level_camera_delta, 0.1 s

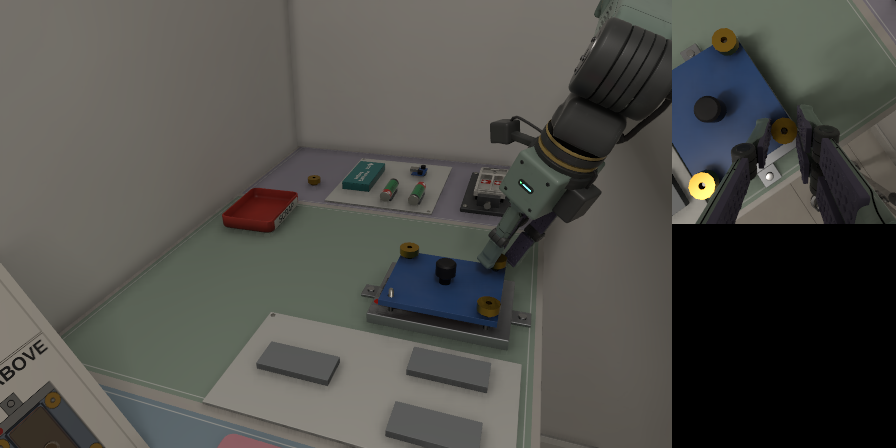R 188 318 534, -24 91 33, 81 0 59, 23. Camera 1204, -1 46 89, 100 3 0

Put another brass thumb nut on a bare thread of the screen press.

R500500500500500500510
